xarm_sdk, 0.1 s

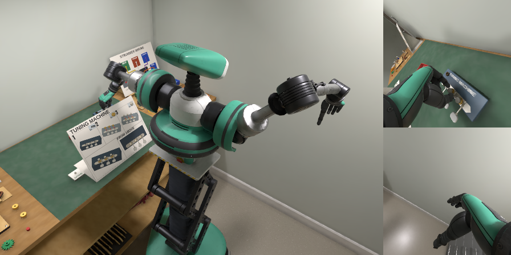R 391 -450 419, 0 0 -100, 100 0 0, 96, tips 15 -12 123, 21 106 124, 4 106 125, -13 107 122, -28 104 102. L 116 775 59, 0 0 -100, 93 -38 0, 6, tips 15 -32 124, 16 -63 126, 7 -45 65, -10 -40 59, -22 -40 53. Base. Camera -746 -526 1092, 64 44 -62, 60 -80 5
right.set_servo_cartesian([390.6, -449.8, 418.7, -179.8, 0.0, 90.0])
right.set_gripper_position(850)
right.move_thumb(14.9, -12.0, 123.1)
right.move_index(21.1, 105.6, 124.2)
right.move_middle(3.9, 106.3, 125.3)
right.move_ring(-12.5, 106.7, 121.6)
right.move_little(-28.2, 104.4, 102.2)
left.set_servo_cartesian([116.1, 774.6, 59.2, -179.8, 0.0, 67.8])
left.set_gripper_position(56)
left.move_thumb(15.2, -32.4, 123.9)
left.move_index(16.2, -63.0, 125.6)
left.move_middle(6.7, -44.6, 65.4)
left.move_ring(-9.6, -40.2, 58.9)
left.move_little(-22.0, -40.4, 53.1)
base.move(0.0, 0.0, 0.0)

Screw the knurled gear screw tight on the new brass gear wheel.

right.set_servo_cartesian([391.0, -450.1, 418.5, -179.8, 0.0, 90.0])
left.set_servo_cartesian([115.4, 771.9, 56.9, -179.3, 0.2, 77.8])
left.set_gripper_position(70)
left.move_thumb(15.2, -31.1, 124.8)
left.move_index(15.2, -63.3, 125.6)
left.move_middle(6.7, -43.4, 69.5)
left.move_ring(-10.0, -40.1, 62.5)
left.move_little(-22.0, -39.8, 56.4)
